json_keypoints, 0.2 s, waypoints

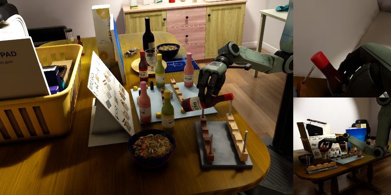R 649 76 178, 53 30 -79, 73 31 61, 44, tips 20 25 148, 31 88 150, 8 89 150, -13 52 67. Base. Camera 1233 747 666, -39 -79 -47, -88 47 -6
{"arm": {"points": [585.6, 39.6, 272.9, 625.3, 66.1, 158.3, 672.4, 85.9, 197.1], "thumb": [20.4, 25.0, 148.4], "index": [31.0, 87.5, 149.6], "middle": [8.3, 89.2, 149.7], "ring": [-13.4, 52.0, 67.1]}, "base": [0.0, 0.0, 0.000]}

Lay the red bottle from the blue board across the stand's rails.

{"arm": {"points": [589.5, 75.4, 266.9, 634.9, 96.0, 155.0, 668.4, 118.2, 183.5], "thumb": [22.2, 59.7, 138.1], "index": [28.4, 69.9, 145.6], "middle": [7.0, 70.5, 143.6], "ring": [-13.4, 52.1, 67.1]}, "base": [-0.1, 0.0, 0.000]}
